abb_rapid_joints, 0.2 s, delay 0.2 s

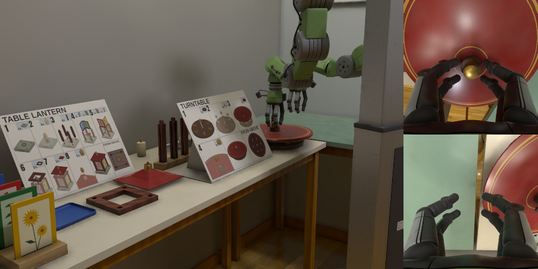R joints 0 6 37 59 134 127 23, 548 -197 132, 0 0 -100, -37 93 0, 42, tips 18 -29 147, 18 29 147, -18 29 146, -18 -29 146. L joints -26 4 34 61 138 122 -75, 485 -1 99, 0 0 -100, 52 -86 0, 41, tips 18 28 146, 18 -28 147, -18 -28 147, -18 28 147. Torso joints 835. Base. Camera -1043 1349 514, 83 -52 -22, -53 -84 -2
T_ROB_R: MoveAbsJ [-0.2,6.2,36.6,59.5,134.4,127.5,23.3], vmax, fine, tool0;
T_ROB_R: g_MoveTo 42.1;
T_ROB_R: Set_thumb [18.3,-29.3,146.7];
T_ROB_R: Set_index [18.4,28.7,146.5];
T_ROB_R: Set_middle [-18.4,29.1,146.4];
T_ROB_R: Set_ring [-18.4,-29.4,146.5];
T_ROB_L: MoveAbsJ [-26.1,3.6,33.6,61.4,138.1,121.7,-74.6], vmax, fine, tool0;
T_ROB_L: g_MoveTo 40.6;
T_ROB_L: Set_thumb [18.2,28.4,146.5];
T_ROB_L: Set_index [18.4,-28.2,146.6];
T_ROB_L: Set_middle [-18.4,-28.2,146.7];
T_ROB_L: Set_ring [-18.4,28.2,146.7];
Set_torso [835.5];
Set_base [0.0,0.0,0.0];

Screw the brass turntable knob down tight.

T_ROB_R: g_MoveTo 42.2;
T_ROB_R: Set_thumb [18.3,-29.4,146.7];
T_ROB_R: Set_index [18.4,29.0,147.2];
T_ROB_R: Set_middle [-18.4,29.4,146.4];
T_ROB_R: Set_ring [-18.4,-29.2,146.8];
T_ROB_L: MoveAbsJ [-26.1,3.6,33.6,61.4,138.1,121.7,-74.8], vmax, fine, tool0;
T_ROB_L: g_MoveTo 33.1;
T_ROB_L: Set_thumb [18.2,23.4,146.5];
T_ROB_L: Set_index [18.4,-22.2,146.6];
T_ROB_L: Set_middle [-18.4,-22.4,146.7];
T_ROB_L: Set_ring [-18.4,22.5,146.7];
